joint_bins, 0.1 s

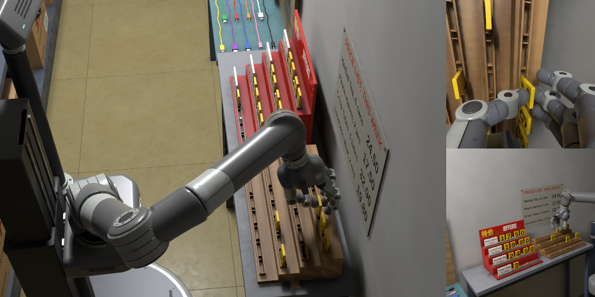R joints 73 56 104 102 -95 97 9, 612 -93 133, 31 -1 -95, 95 -4 31, 1, tips 0 0 169, 30 31 178, 0 24 180, -30 30 178. Torso joints 551. Camera 291 -1091 1448, 7 68 -73, 99 -12 -2

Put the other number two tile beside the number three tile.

128 128 128 128 128 128 128 0 128 128 128 128 128 128 128 128 128 128 128 128 128
